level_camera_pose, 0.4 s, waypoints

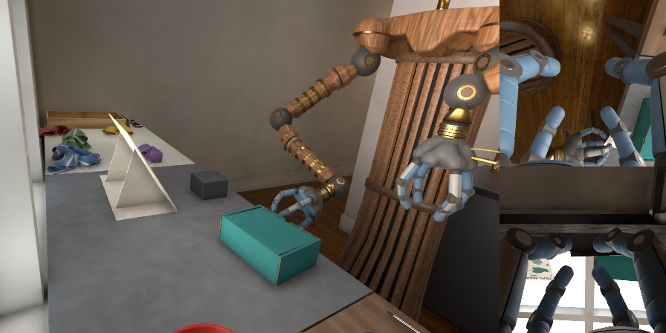R 162 456 925, -82 31 -48, 17 -67 -72, 44, tips 0 -32 179, 32 0 179, 0 32 179, -32 0 179. L 492 256 673, 0 100 0, -9 0 -100, 83, tips 0 51 179, 51 0 179, 0 -51 179, -51 -1 179. Base. Camera 1323, 3 29 96, 99 -11 0
R540614481418531452517433428044t500500500i500500500m500500500r500500500 L623564418500600500491500400083t500500500i500500500m500500500r500500500 B500500500

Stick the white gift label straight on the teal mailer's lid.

R538614480418531452517433428045m500500501r501499500 Lt500499500i499500500
